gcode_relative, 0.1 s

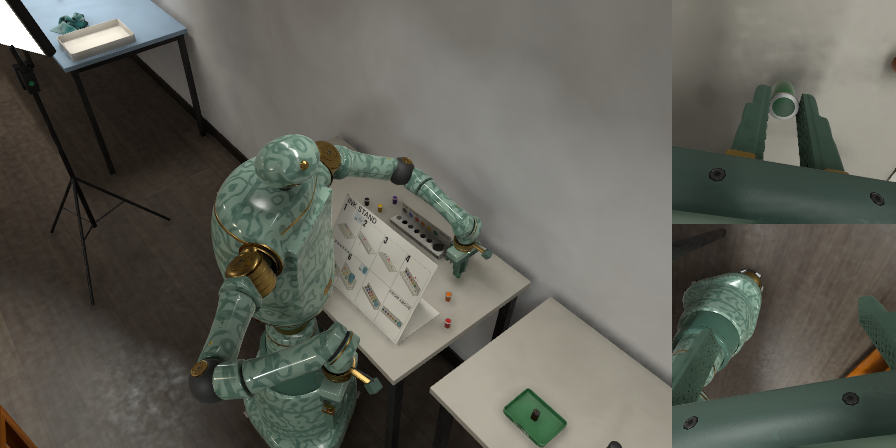R 353 -448 371, 0 0 -100, 0 -100 0, 110. L 504 303 43, 0 -1 -100, -53 -85 1, 22. Base. Camera 601 -1051 1541, -27 67 -70, 94 34 -3

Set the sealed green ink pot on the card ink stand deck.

T2 G91 G1 X-8.7 Y7.4 Z12.1 A0.6 B-0.5 C0.0 S17.2
